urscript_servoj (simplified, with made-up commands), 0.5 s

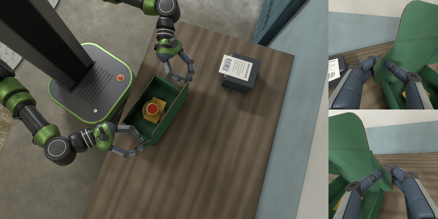R joints 10 -5 101 77 -75 19, 602 -136 174, 90 37 -25, 38 -93 0, 0, tips 0 -9 144, 12 7 146, -12 11 146. L joints 9 -5 101 76 -74 19, 601 132 172, 90 -36 -25, -37 -93 -1, 0, tips 0 9 144, 12 -6 146, -12 -9 147. Torso joints 664. Base. Camera 695 -127 929, -12 16 -98, 82 57 -1
right: servoj([0.1791, -0.0809, 1.7625, 1.3425, -1.3092, 0.3263])
right: rq_move(255)
right: set_thumb([0.000, -0.009, 0.144])
right: set_index([0.012, 0.007, 0.146])
right: set_middle([-0.012, 0.011, 0.146])
left: servoj([0.1639, -0.0865, 1.7670, 1.3310, -1.2910, 0.3287])
left: rq_move(255)
left: set_thumb([0.000, 0.009, 0.144])
left: set_index([0.012, -0.006, 0.146])
left: set_middle([-0.012, -0.009, 0.147])
set_torso([0.664])
set_base([0.000, 0.000, 0.0000])

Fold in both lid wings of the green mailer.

right: servoj([-0.0393, -0.2303, 1.8709, 1.2926, -0.8435, 0.3710])
right: set_thumb([0.000, 0.003, 0.138])
right: set_index([0.012, -0.004, 0.142])
right: set_middle([-0.012, -0.001, 0.142])
left: servoj([-0.0565, -0.2332, 1.8669, 1.2908, -0.8192, 0.3646])
left: set_thumb([0.000, -0.003, 0.139])
left: set_index([0.012, 0.004, 0.141])
left: set_middle([-0.012, 0.005, 0.140])
set_base([0.000, 0.000, 0.0002])
